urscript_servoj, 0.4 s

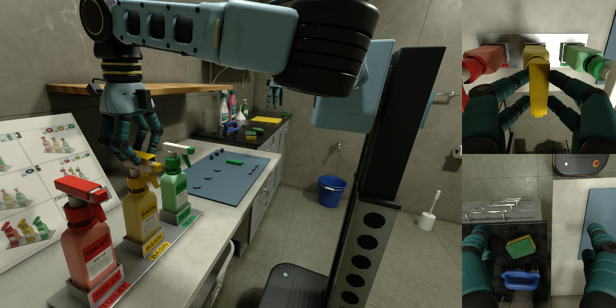R joints 154 90 -139 128 -81 102 129, 348 -347 255, 0 0 -100, 0 100 0, 112, tips 19 -66 131, 19 66 131, -19 66 131, -19 -66 131. L joints 66 92 -58 92 -85 97 -87, 397 522 232, 2 -6 -100, 3 -100 6, 17, tips 19 17 130, 19 -16 131, -19 -17 130, -19 16 130. Torso joints 772. Base. Camera 70 795 376, 39 -86 -34, -90 -43 4
servoj([2.6858, 1.5720, -2.4193, 2.2278, -1.4055, 1.7821, 2.2445]) # right
rq_move(0) # right
set_thumb([0.019, -0.066, 0.131]) # right
set_index([0.019, 0.066, 0.131]) # right
set_middle([-0.019, 0.066, 0.131]) # right
set_ring([-0.019, -0.066, 0.131]) # right
servoj([1.1538, 1.6014, -1.0072, 1.6081, -1.4905, 1.6960, -1.5233]) # left
rq_move(217) # left
set_thumb([0.019, 0.017, 0.130]) # left
set_index([0.019, -0.016, 0.131]) # left
set_middle([-0.019, -0.017, 0.130]) # left
set_ring([-0.019, 0.016, 0.130]) # left
set_torso([0.772])
set_base([0.000, 0.000, 0.0000])

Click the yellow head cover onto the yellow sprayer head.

servoj([1.1469, 1.6081, -1.0090, 1.6588, -1.5446, 1.6860, -1.4878]) # left
rq_move(251) # left
set_thumb([0.019, -0.001, 0.121]) # left
set_index([0.019, 0.012, 0.115]) # left
set_middle([-0.019, 0.012, 0.116]) # left
set_ring([-0.019, -0.012, 0.116]) # left
